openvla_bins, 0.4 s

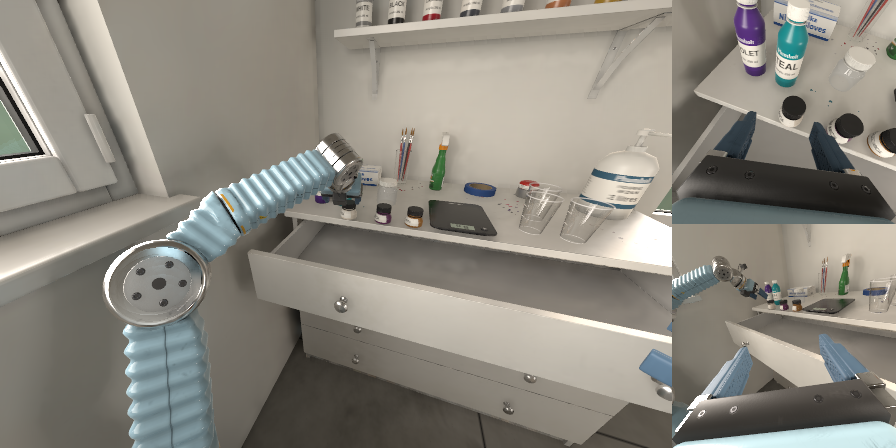R 393 140 262, -46 -35 82, 89 -24 40, 94. L 18 -74 642, 6 20 98, 99 7 -8, 75. Camera 1181, 0 -89 -46

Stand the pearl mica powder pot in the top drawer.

128 128 128 128 128 128 255 139 125 135 87 134 134 203
